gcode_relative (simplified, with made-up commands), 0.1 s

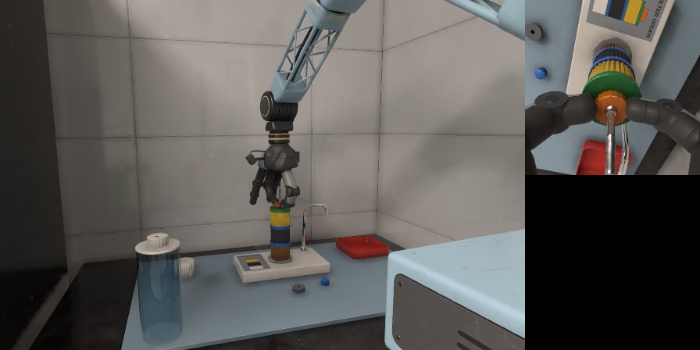R 844 29 198, 0 0 -100, 99 13 0, 23, tips 0 -25 157, 30 105 171, 0 21 159, -30 106 171. Camera -33 414 415, 93 -35 -13, -36 -93 -1

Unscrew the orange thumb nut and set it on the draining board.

G91 G1 X-0.1 Y-0.7 Z0.2 A0.0 B0.0 C3.2 S7.5
M100 (index) 0.0 -1.0 0.3
